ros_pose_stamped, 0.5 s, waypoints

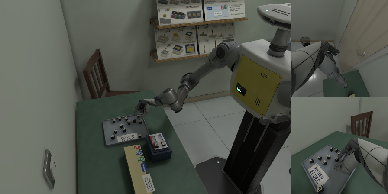R 565 -334 87, 63 19 -75, 28 -96 0, 13, tips 15 30 134, 16 72 136, 7 47 80, -11 43 71. L 501 379 583, 68 -32 -66, -19 -94 27, 104, tips 9 10 133, 25 -112 135, 6 -113 135, -11 -113 131. Base. Camera 888 542 939, -31 -73 -61, -92 39 0
right_pose: {position: {x: 0.5646, y: -0.3343, z: 0.0873}, orientation: {x: -0.926, y: -0.134, z: -0.350, w: 0.053}}
right_gripper: {position: 0.0127}
right_thumb: {thumb_x: 0.0152, thumb_y: 0.0304, thumb_z: 0.1341}
right_index: {index_x: 0.0163, index_y: 0.0716, index_z: 0.1358}
right_middle: {middle_x: 0.0071, middle_y: 0.0469, middle_z: 0.0799}
right_ring: {ring_x: -0.0107, ring_y: 0.0432, ring_z: 0.0713}
left_pose: {position: {x: 0.5010, y: 0.3786, z: 0.5831}, orientation: {x: 0.910, y: -0.035, z: 0.379, w: 0.163}}
left_gripper: {position: 0.1037}
left_thumb: {thumb_x: 0.0088, thumb_y: 0.0099, thumb_z: 0.1331}
left_index: {index_x: 0.0249, index_y: -0.1125, index_z: 0.1348}
left_middle: {middle_x: 0.0065, middle_y: -0.1125, middle_z: 0.1353}
left_ring: {ring_x: -0.0114, ring_y: -0.1133, ring_z: 0.1313}
base: {forward: 0.0000, left: 0.0000, turn_left: 0.000}

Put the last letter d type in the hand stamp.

right_pose: {position: {x: 0.5700, y: -0.3624, z: 0.0529}, orientation: {x: -0.910, y: 0.044, z: -0.413, w: -0.019}}
right_gripper: {position: 0.0123}
right_thumb: {thumb_x: 0.0150, thumb_y: 0.0299, thumb_z: 0.1344}
right_index: {index_x: 0.0162, index_y: 0.0712, index_z: 0.1357}
right_middle: {middle_x: 0.0070, middle_y: 0.0470, middle_z: 0.0801}
right_ring: {ring_x: -0.0107, ring_y: 0.0431, ring_z: 0.0713}
left_pose: {position: {x: 0.5012, y: 0.3789, z: 0.5832}, orientation: {x: 0.910, y: -0.036, z: 0.379, w: 0.162}}
base: {forward: 0.0000, left: 0.0002, turn_left: 0.000}
